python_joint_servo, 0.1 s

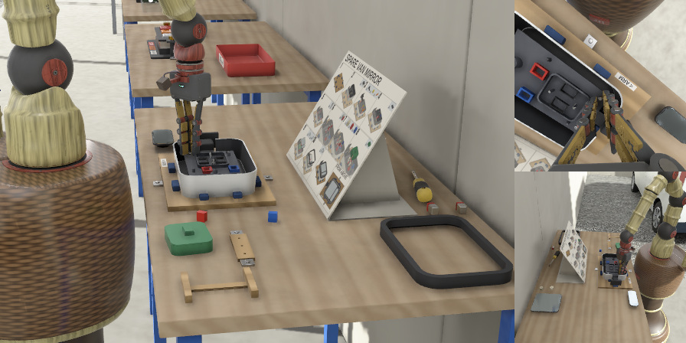R joints -9 -5 39 118 0 28 -8, 397 56 59, 0 0 -100, -30 95 0, 13. Torso joints 229. Base. Camera -467 -1617 658, 50 80 -33, 85 -53 1
arm.servo_j([-0.151, -0.092, 0.685, 2.065, -0.006, 0.482, -0.146])
arm.gripper.move(0.013)
torso.move(0.229)
base.move(0.000, 0.000, 0.000)

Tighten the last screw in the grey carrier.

arm.servo_j([-0.160, -0.096, 0.684, 2.071, -0.008, 0.481, -0.625])
